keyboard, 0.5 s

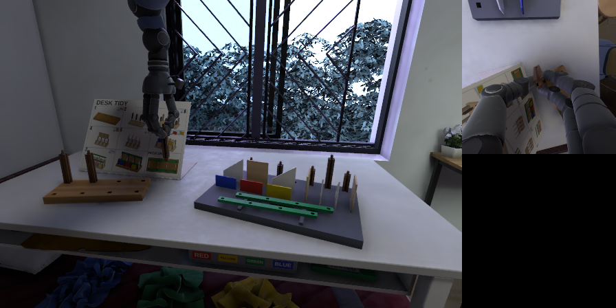R -214 170 755, 1 100 -7, -48 -5 -88, 6, tips 0 -17 176, 15 16 178, -15 7 176. Base. Camera 367, 0 31 95, 100 -1 0

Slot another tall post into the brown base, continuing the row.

> a115 f26 s1 q5 x6
